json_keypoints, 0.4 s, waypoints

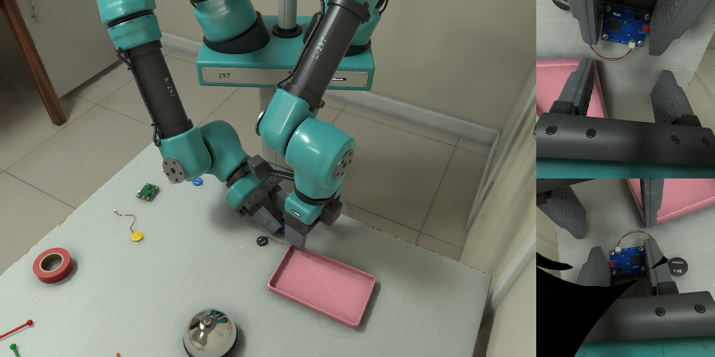R 658 16 23, 51 72 -47, 81 -59 -1, 39. L 684 66 34, -4 -6 -100, -81 58 0, 64. Camera 1184 35 666, -70 -6 -71, -7 100 -1
{"right": {"points": [596.5, -69.8, 79.4, 634.2, 33.7, 23.3, 682.3, -1.2, 22.8]}, "left": {"points": [689.0, 73.6, 154.2, 650.0, 91.0, 34.4, 718.3, 41.8, 34.6]}}

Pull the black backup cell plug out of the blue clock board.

{"right": {"points": [596.3, -69.7, 79.7, 636.8, 31.8, 23.5, 679.5, 0.8, 23.1]}, "left": {"points": [687.1, 73.1, 153.7, 649.6, 89.7, 33.9, 715.4, 42.2, 34.2]}}
